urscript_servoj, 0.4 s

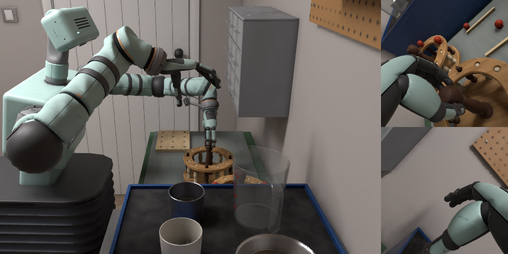R joints 91 92 -34 124 103 -87 77, 496 -236 444, 42 8 -90, 89 17 43, 81, tips 13 -10 103, 18 89 104, 3 90 105. L joints 73 50 -46 94 118 -84 -4, 543 90 157, 0 0 -100, -18 98 0, 30, tips 15 -16 105, 21 -58 105, 5 -60 105. Torso joints 181. Base. Camera 484 -1071 710, 0 92 -39, 100 1 0
servoj([1.5855, 1.6120, -0.5854, 2.1633, 1.7978, -1.5180, 1.3362]) # right
rq_move(0) # right
set_thumb([0.013, -0.010, 0.103]) # right
set_index([0.018, 0.089, 0.104]) # right
set_middle([0.003, 0.090, 0.105]) # right
servoj([1.2745, 0.8769, -0.8000, 1.6356, 2.0511, -1.4639, -0.0631]) # left
rq_move(160) # left
set_thumb([0.015, -0.016, 0.105]) # left
set_index([0.021, -0.058, 0.105]) # left
set_middle([0.005, -0.060, 0.105]) # left
set_torso([0.181])
set_base([0.000, 0.000, 0.0000])

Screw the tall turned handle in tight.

servoj([1.5914, 1.6111, -0.5847, 2.1590, 1.8030, -1.5226, 1.3347]) # right
servoj([1.3389, 0.9630, -0.9587, 1.9449, 1.4598, -1.4538, 1.1594]) # left
rq_move(143) # left
set_thumb([0.013, -0.014, 0.104]) # left
set_index([0.020, -0.063, 0.105]) # left
set_middle([0.005, -0.063, 0.105]) # left
set_torso([0.180])
set_base([0.000, 0.000, -0.0003])
